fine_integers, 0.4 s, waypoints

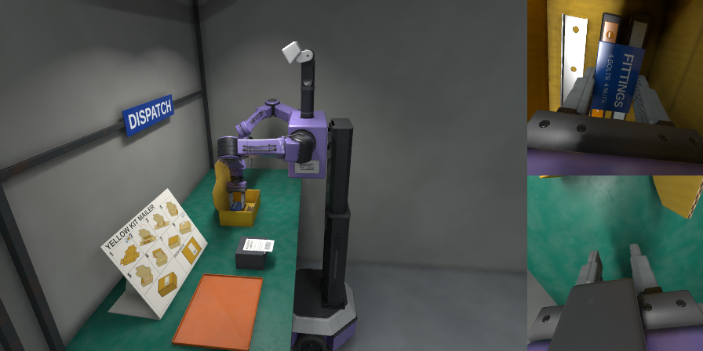R 391 -152 181, 0 0 -100, 100 -1 0, 40. L 399 76 50, 1 22 -98, 100 0 0, 51. Base. Camera 37 1464 797, 14 -91 -38, -99 -14 -3
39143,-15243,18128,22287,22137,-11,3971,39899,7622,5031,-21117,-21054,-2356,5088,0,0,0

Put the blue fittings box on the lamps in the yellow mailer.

39122,-15179,18167,22287,22136,-11,3971,39829,7565,3222,-21176,-21108,-2286,4097,2,-1,0
